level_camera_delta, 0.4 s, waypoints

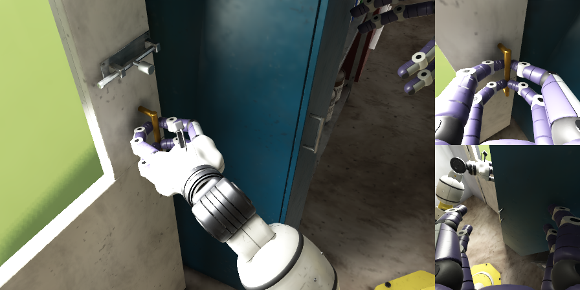R 378 527 809, -82 55 -15, -20 -3 98, 202, tips 29 -117 235, 29 116 235, -29 116 235, -29 -116 235. L -146 704 699, -46 30 84, 88 0 48, 6, tips 30 16 233, 29 -16 234, -29 -12 232, -29 12 231. Camera 1745, -1 72 69, 100 1 0

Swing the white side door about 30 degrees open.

R500501500500500500500 L570500440500499500494t500475486i500543474m500532482r500471487
